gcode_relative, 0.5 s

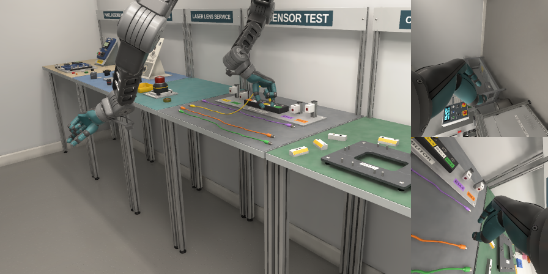R 20 -158 112, -32 25 -91, -59 -81 -1, 15, tips 15 25 124, 15 68 125, 7 44 74, -10 40 66. L 471 436 100, 35 74 -58, -90 43 0, 15, tips 15 -26 124, 15 -68 126, 6 -44 75, -10 -40 66. Base. Camera -573 1277 539, 50 -80 -34, -86 -51 -6

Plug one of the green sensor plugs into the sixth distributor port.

T1 G91 G1 X-39.0 Y107.2 Z-31.3 A13.6 B18.9 C12.6 S15.7
T2 G91 G1 X0.0 Y0.0 Z0.0 A0.0 B0.0 C0.0 S14.8
